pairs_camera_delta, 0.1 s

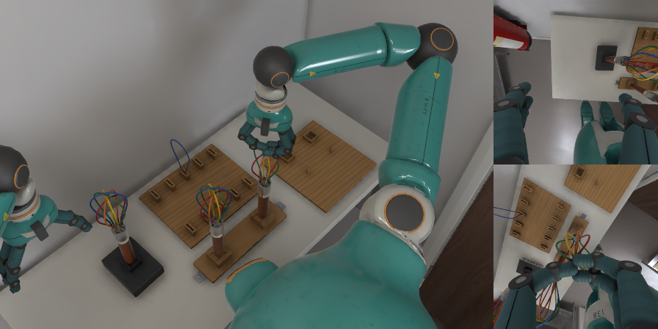R 41 -27 1098, -3 61 79, 97 20 -12, 0, tips 0 -6 127, 12 5 128, -12 2 128. L -338 150 895, -2 60 80, 70 -57 44, 126, tips 0 75 145, 12 -74 147, -12 -74 147. Base. Camera 1155, 0 -60 -80

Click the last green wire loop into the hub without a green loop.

R: position x=+0 y=+1 z=+1 rotation rx=-0.1 ry=+0.0 rz=+0.0 grip=+23 thumb thumb_x=+0 thumb_y=-17 thumb_z=+4 index index_x=+0 index_y=+14 index_z=+2 middle middle_x=+0 middle_y=+18 middle_z=+3 | L: position x=+0 y=+0 z=-1 rotation rx=+0.0 ry=+0.0 rz=+0.0 | base forward=+0 left=+0 turn_left=+0.0
